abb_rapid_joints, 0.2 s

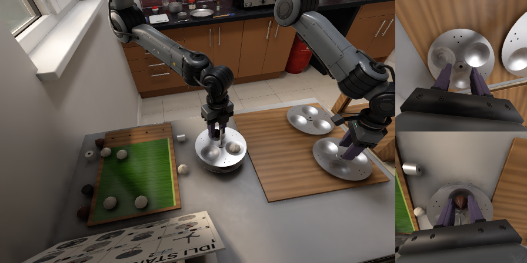R joints -3 3 -41 85 -1 -80 27, 310 -13 81, 0 0 -100, -25 97 0, 32. L joints 17 1 19 56 16 -72 27, 480 380 62, 0 0 -100, -87 49 0, 45. Torso joints 719. Base. Camera 755 -148 587, -67 10 -74, 20 98 -5
T_ROB_R: MoveAbsJ [-3.2,2.9,-40.6,84.5,-1.0,-80.2,27.4], vmax, fine, tool0;
T_ROB_R: g_MoveTo 32.3;
T_ROB_L: MoveAbsJ [17.0,1.1,19.2,56.5,15.8,-72.3,26.8], vmax, fine, tool0;
T_ROB_L: g_MoveTo 45.0;
Set_torso [719.4];
Set_base [0.0,0.0,0.0];

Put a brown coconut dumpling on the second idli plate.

T_ROB_R: MoveAbsJ [-3.0,2.7,-40.7,83.5,-1.0,-79.5,27.3], vmax, fine, tool0;
T_ROB_R: g_MoveTo 47.3;
Set_base [0.1,-0.1,0.0];
